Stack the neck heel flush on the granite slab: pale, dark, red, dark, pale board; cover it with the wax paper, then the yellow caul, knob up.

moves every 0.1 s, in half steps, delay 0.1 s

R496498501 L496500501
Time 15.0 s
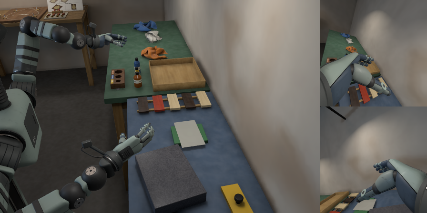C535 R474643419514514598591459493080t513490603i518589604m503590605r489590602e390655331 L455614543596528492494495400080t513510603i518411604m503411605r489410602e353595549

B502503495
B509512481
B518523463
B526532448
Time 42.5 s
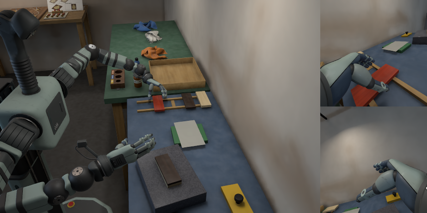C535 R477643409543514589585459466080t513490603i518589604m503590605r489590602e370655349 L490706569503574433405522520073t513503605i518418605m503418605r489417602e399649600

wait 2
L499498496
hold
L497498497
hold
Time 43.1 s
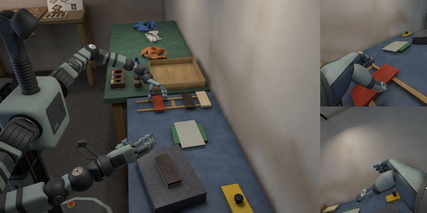C535 R477643409543514589585459466080t513490603i518589604m503590605r489590602e370655349 L490706568503574433405522520073t513503605i518418605m503418605r489417602e399649600

hold
L497508499
L497520499
L497526499
L497524497
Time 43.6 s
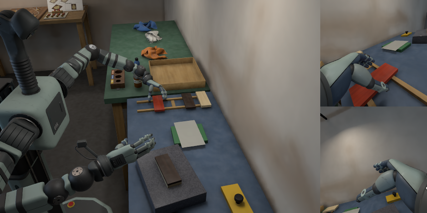C535 R477643409543514589585459466080t513490603i518589604m503590605r489590602e370655349 L490709568503574433405522520073t513503605i518418605m503418605r489417602e400650600

L497522499
L498518501
hold
hold
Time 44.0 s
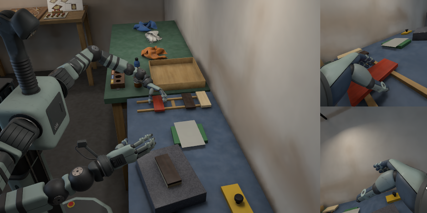C535 R477643409543514589585459466080t513490603i518589604m503590605r489590602e370655349 L490714568503574433405522520073t513503605i518418605m503418605r489417602e402651599

L497498499
hold
Lt501494500r500506500
Lt502486501r500508501
Lt502486501r499508501
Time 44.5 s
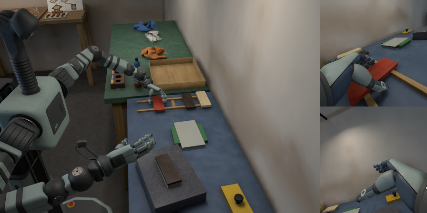C535 R477643409543514589585459466080t513490603i518589604m503590605r489590602e370655349 L490714568503574433405522520069t514500605i518418605m503418605r489420602e403651599

Lt501488500r500507500
Lt501491499r500507500
Lr500507500
Lt500494499r500507500
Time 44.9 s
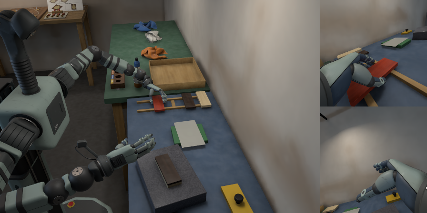C535 R477643409543514589585459466080t513490603i518589604m503590605r489590602e370655349 L490714568503574433405522520057t516487605i518418605m503418605r489428603e403651599

Lr501507499
hold
hold
L497480499r501506500
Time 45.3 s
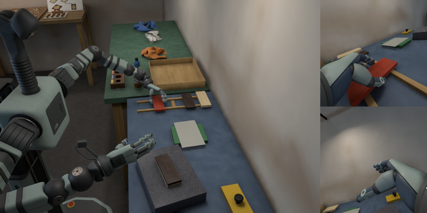C535 R477643409543514589585459466080t513490603i518589604m503590605r489590602e370655349 L490714568503574433405522520057t516487605i518418605m503418605r488429602e403651599

L497458499
L497428499
L497410493
L499406470
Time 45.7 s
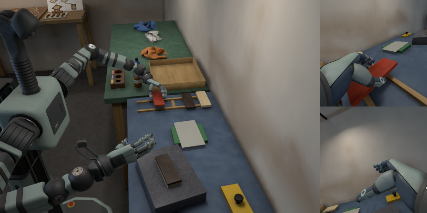C535 R477643409543514589585459466080t513490603i518589604m503590605r489590602e370655349 L490703568504574433405523520057t516487605i518418605m503418605r489429603e399649600

L501416446500498500500
L502444422e498496501
L503470402502496499500e511492496
L502490394502496499500
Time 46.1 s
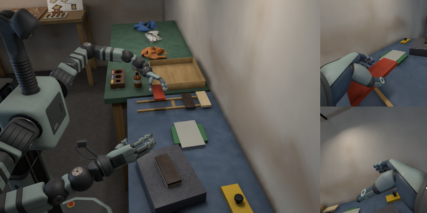C535 R477643409543514589585459466080t513490603i518589604m503590605r489590602e370655349 L491689555504574433404522519057t516487605i518418605m503418605r489429603e395647601

L503494392499496498500
L503500392499496498500
L504500393499494498500
L502500394499494498500
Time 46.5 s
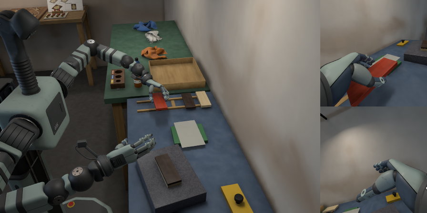C535 R477643409543514589585459466080t513490603i518589604m503590605r489590602e370655349 L492688531507575434404523516057t517487605i518418605m503418605r489429603e402642598

L501498392499496498500
L504498393499496498500
L504500393500496500500
L502500394502496499500
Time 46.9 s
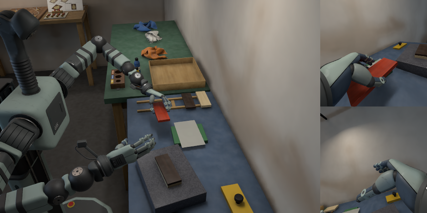C535 R477643409543514589585459466080t513490603i518589604m503590605r489590602e370655349 L494689508510574434404524512057t517487605i518418605m503418605r489429603e415634590

L502498394501494497500
L504498395499494498500
L504500395499496498500e563488418
L505500397499496498500e558494411
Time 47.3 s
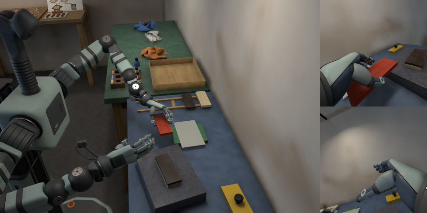C535 R477643409543514589585459466080t513490603i518589604m503590605r489590602e370655349 L495689485513574434403524509057t517487605i518418605m503418605r489429603e430628575

L503502396500496500500e552492402
L503504396502494499500e546494396
L503506396501494497500
L504506395499496498500
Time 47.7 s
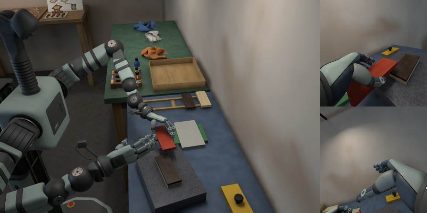C535 R477643409543514589585459466080t513490603i518589604m503590605r489590602e370655349 L497690461515575435403524505057t517487605i518418605m503418605r489429603e441626555

L505510397499496498500
L503510402499496498500
L502510411499496498500
L502506433500496500500
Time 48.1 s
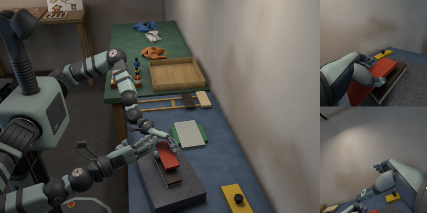C535 R477643408543514589585459466080t513490603i518589604m503590605r489590602e370655349 L498693439517574435403525503057t517487605i518418605m503418605r489429603e447628532

L500502455
L499500481
L497498497
hold
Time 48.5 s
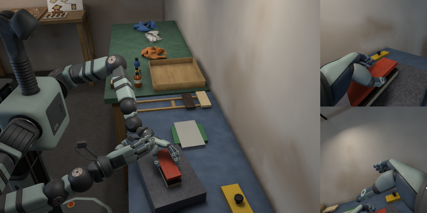C535 R477643408543514589585459466080t513490603i518589604m503590605r489590602e370655349 L499693430518574436403525501057t517487605i518418605m503418605r489429603e447631521

L497498503
hold
hold
L500498504
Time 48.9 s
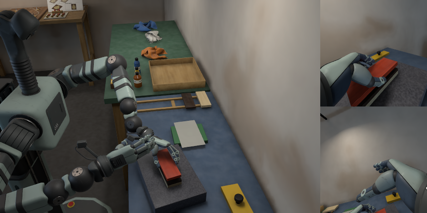C535 R477643409543514589585459466080t513490603i518589604m503590605r489590602e370655349 L498694430518574436403525501057t517487605i518418605m503418605r489429603e447631521

hold
L498498505
hold
hold
L499498503
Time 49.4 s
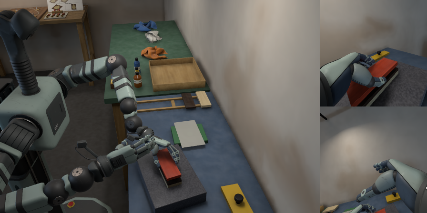C535 R477643409543514589585459466080t513490603i518589604m503590605r489590602e370655349 L498694431518574436403525501057t517487605i518418605m503418605r489429603e447631521

L499502503
L500510500502500499500
L499512498
L497512499
L498508501
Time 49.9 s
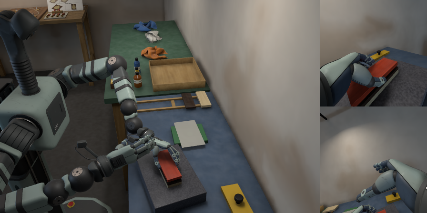C535 R477643409543514589585459466080t513490603i518589604m503590605r489590602e370655349 L499696430518575436403525502057t517487605i518418605m503418605r489429603e447632520

L499506503
L500504504
hold
hold
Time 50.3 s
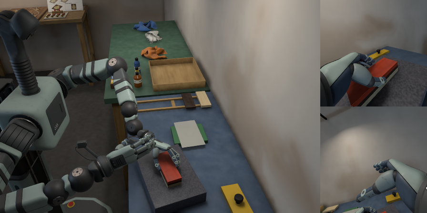C535 R477643409543514589585459466080t513490603i518589604m503590605r489590602e370655349 L499697430518575436403525502057t517487605i518418605m503418605r489429603e448633520

hold
Lt499497500r500503500
Lt499500500r500501500
Lt500501500i500499500m500499500r500499500
L496496501
L496484501t500501500i500498500m500498500r500499500
L499468503t500501500i500498500m500498500r500498500
L499448503t500505500i500496499m500495500r500494500
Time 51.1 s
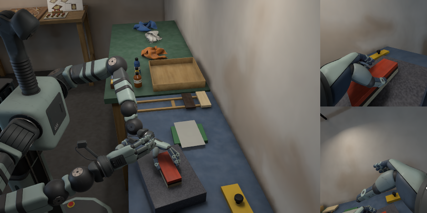C535 R477643409543514589585459466080t513490603i518589604m503590605r489590602e370655349 L499695430518575436403525502060t517489605i518416605m503416605r488428603e448632520

L497436503t498510500r501491500e491472510
L497442503t497513500m500498500r501492500e492476507
L499460503t497510500i500500501m500501500e494484502
L498478501i500501501m500502500e497492499
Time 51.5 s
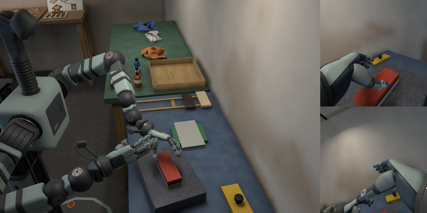C535 R477643409543514589585459466080t513490603i518589604m503590605r489590602e370655349 L499684430518575436403525502075t515500605i518412605m503412605r489418603e446627522

Lt498502500i500503501m500502500
Lm500503500r500500499
Li500503500m500503500
Li500503500m500503500
B501501499
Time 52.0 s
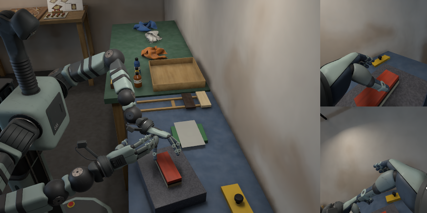C535 R477643409543514589585459466080t513490603i518589604m503590605r489590602e370655349 L499682430518575436403525502075t513504605i518417606m503416605r489418602e445625522

B507505494
B519513484
Lt500500499 B532521474
B541527466
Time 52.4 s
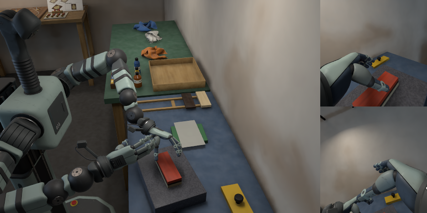C535 R478643407546513588583458463080t513490603i518589604m503590605r489590602e371655351 L501682428517575436403526505073t513504605i518418605m503417605r489418602e450625523

B546529463
B545529464
B537524469
B526518477
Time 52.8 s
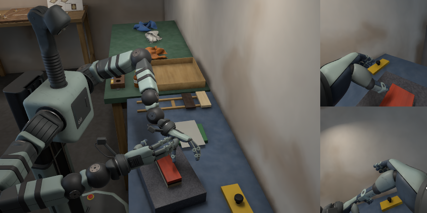C535 R494644406554514583579459455080t513490603i518589604m503590605r489590602e377654360 L518683424509575434404525515073t513504604i518418605m503417605r489418602e474625523

B513509488
hold
hold
hold
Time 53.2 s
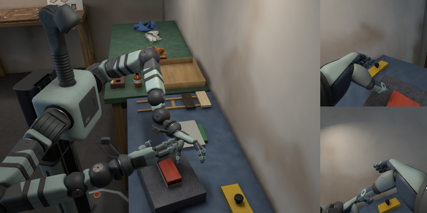C535 R495643405557514581578459452080t513490603i518589604m503590605r489590602e379656364 L520682422507575434405525518073t513504604i518418605m503417605r489418602e483625522

hold
hold
hold
hold
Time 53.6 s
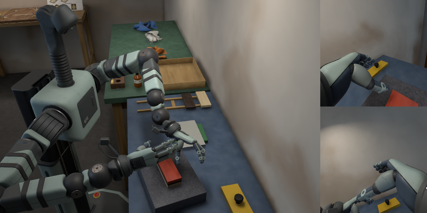C535 R495644404557514581578459452080t513490603i518589604m503590605r489590602e379655364 L521683422507575434405525518073t513504604i518418605m503417605r489418602e483625522

hold
hold
L499500520
L503502542
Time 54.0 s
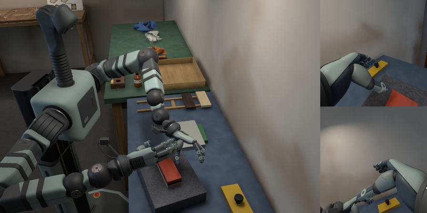C535 R495643404557513581578459452080t513490603i518589604m503590605r489590602e379655364 L520682422507575434405525518073t513504604i518418605m503417605r489418602e483625522

L506502571
L504502588
L505502601
L506502605499502503500
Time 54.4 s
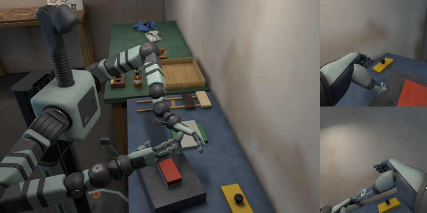C535 R495643404557514581578459452080t513490603i518589604m503590605r489590602e379655364 L521683437508575434405525518073t513504604i518418605m503417605r489418602e484623534

L507504607
L507504607e489512605
L506504605e484518603
L506504605
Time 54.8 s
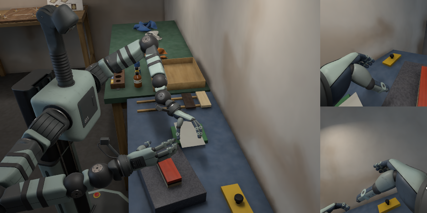C535 R495643404557514581578459452080t513490603i518589604m503590605r489590602e379655364 L523684460506575434405525518073t513504604i518418605m503417605r489418602e483623556

L506504605
L506504605
L506504605
L507504607499502503500
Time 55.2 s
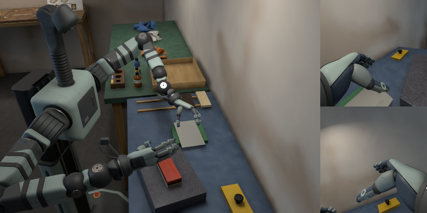C535 R495643404557514581578459452080t513490603i518589604m503590605r489590602e379655364 L525685483507575434405525518073t513504604i518418605m503417605r489418602e475627578

L507504607
L508504604e439546575
L507504602
L506506605
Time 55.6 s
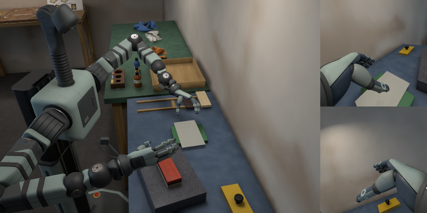C535 R495643405557514581578459452080t513490603i518589604m503590605r489590602e379655364 L526686505505574433405524519073t513504604i518418605m503417605r489418602e462636596

L506508605
L506512605500502500500
L507516602
L507522600
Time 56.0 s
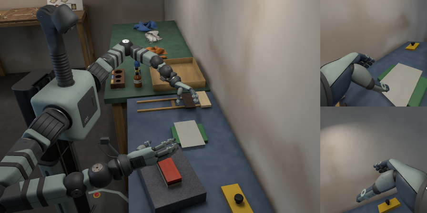C535 R495643405557514581578459452080t513490603i518589604m503590605r489590602e379655364 L528689528505574433405524520073t513504604i518418605m503417605r489418602e448647607

L507526600501500502500
L507528600
L505530597
L506534594498500501500
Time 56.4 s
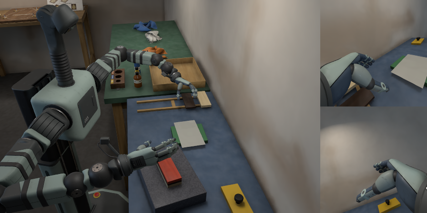C535 R495643405557514581578459452080t513490603i518589604m503590605r489590602e379655364 L530695550504575433405523520073t513504604i518418605m503417605r489418602e439657611

L507536590
L505536584
L503526563
L501516542
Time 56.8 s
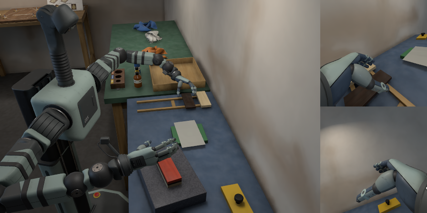C535 R495643405557514581578459452080t513490603i518589604m503590605r489590602e379655364 L531703569504574433405523520073t513504604i518418605m503417605r489418602e437660612

L499508520
hold
hold
hold
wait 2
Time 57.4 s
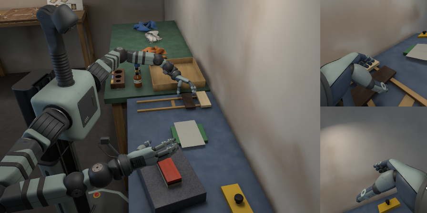C535 R495643405557514581578459452080t513490603i518589604m503590605r489590602e379655364 L531704572504574433405523520073t513504604i518418605m503417605r489418602e437660611

L497496497
hold
hold
hold
L503514501
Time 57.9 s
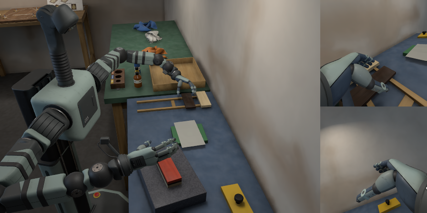C535 R495643405557514581578459452080t513490603i518589604m503590605r489590602e379655364 L531704572504574433405523520073t513504604i518418605m503417605r489418602e437660612

L507528502
L506534500
L506532500
L503530501
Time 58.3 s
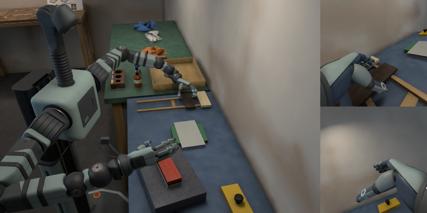C535 R495643405557514581578459452080t513490603i518589604m503590605r489590602e379655364 L533710572504574433405523520073t513504604i518418605m503417605r489418602e440657611

L498524501
L496512500500500500500
L497502499
hold
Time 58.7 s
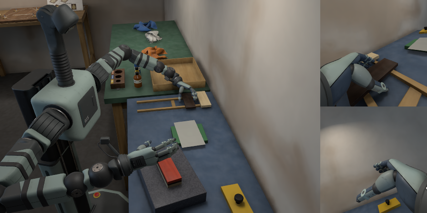C535 R495643405557514581578459452080t513490603i518589604m503590605r489590602e379655364 L533714572504574433405523520073t513504604i518418605m503417605r489418602e443655610

hold
Lt501492501r500506500
Lt502484501r500508501
Lt502485501r499507501
Lt502488500r500507500
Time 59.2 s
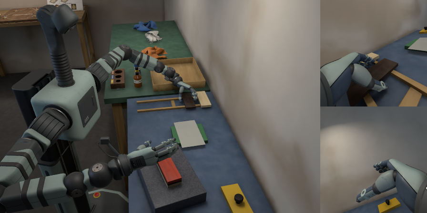C535 R495643405557514581578459452080t513490603i518589604m503590605r489590602e379655364 L533714572504574433405523520066t514497605i518418605m503417605r489423602e444655610

Lt501492499r500507500
Lt501494499r501507500
Lt500493499r501507500
hold
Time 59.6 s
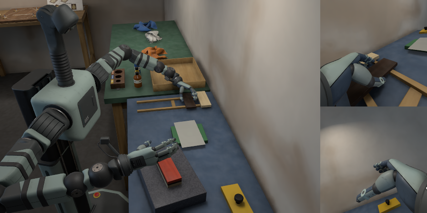C535 R495643405557514581578459452080t513490603i518589604m503590605r489590602e379655364 L533714572504574433405523520056t516487605i518418605m503417605r489428603e444655610

hold
L498480501
L498458501t499494500
L497430499
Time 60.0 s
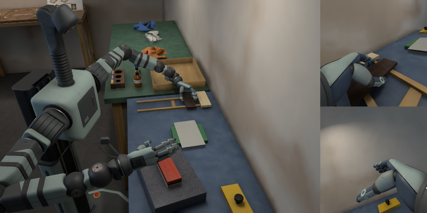C535 R495643405557514581578459452080t513490603i518589604m503590605r489590602e379655364 L534713572504574433405523520056t517486605i518418605m503418605r489428603e443655610

L494410496
L491400482
L488406464
L482430436500498500500
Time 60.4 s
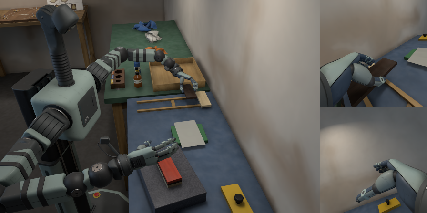C535 R495643405557514581578459452080t513490603i518589604m503590605r489590602e379655364 L533696571504574433405523520056t517486605i518418605m503418605r489429603e438659611

L477458412502496499500
L474482401
L473494397500496500500
L473498397499496498500
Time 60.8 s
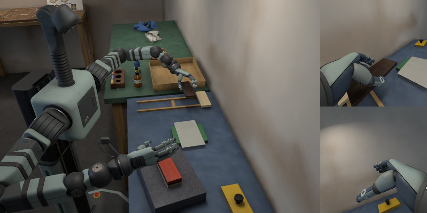C535 R495643405557514581578459452080t513490603i518589604m503590605r489590602e379655364 L529685554506575434404523518056t517486605i518418605m503418605r489429603e437660611

L471500398499496498500
L471500398500496500500
L473500397500496500500
L473500397499496498500
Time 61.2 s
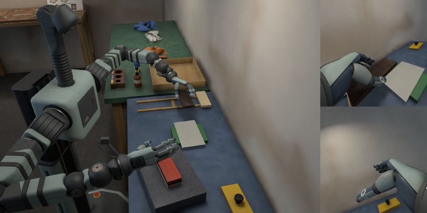C535 R495643405557514581578459452080t513490603i518589604m503590605r489590602e379655364 L524686531508575434404524515056t517486605i518418605m503418605r489429603e441655611

L473500397499496498500
L474498399499496498500
L474500399500496500500e577430434
L471500398500496500500e580436418
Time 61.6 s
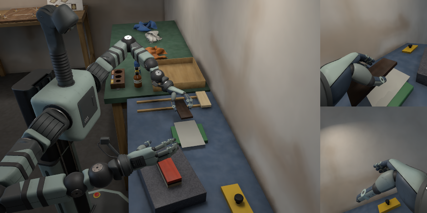C535 R495643405557514581578459452080t513490603i518589604m503590605r489590602e379655364 L519686508511574434404524512056t517486605i518418605m503418605r489429603e455638602

L471500398499496498500e578440401
L474498399499494498500e572444386
L474498399
L474500399501496497500
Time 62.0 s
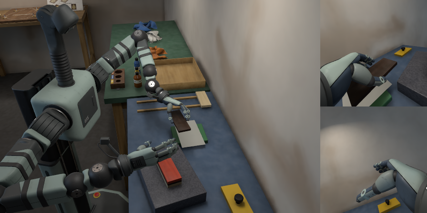C535 R495643405557514581578459452080t513490603i518589604m503590605r489590602e379655364 L514686486513574434403525508056t517486605i518418605m503418605r489429603e471625582

L474502399501494497500
L474504399
L473506397500496500500e510484350
L474508399500494500500e502500356
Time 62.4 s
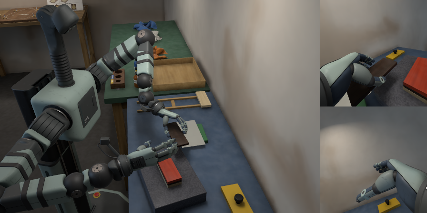C535 R495643404557514581578459452080t513490603i518589604m503590605r489590602e379655364 L508687463516575435403525506056t517486605i518418605m503418605r489429603e479615550

L474510401499494498500
L475510402499496498500
L477508412499496498500
L481506434
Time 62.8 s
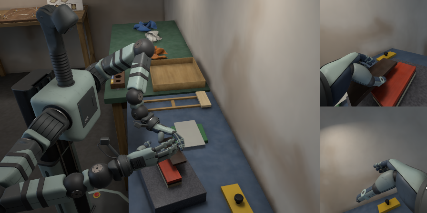C535 R495643404557514581578459452080t513490603i518589604m503590605r489590602e379655364 L503689441518574436403526503056t517486605i518418605m503418605r489429603e478616521

L486504458500498500500
L493500481
hold
hold
